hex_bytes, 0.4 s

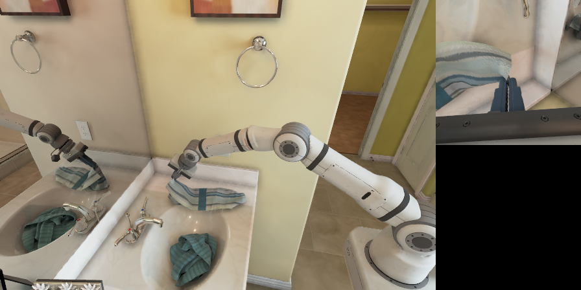R -193 662 841, -47 81 34, -82 -55 18, 2. Camera 1694, 0 51 86, 100 0 0

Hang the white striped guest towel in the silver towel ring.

64376E9E9788803817F70
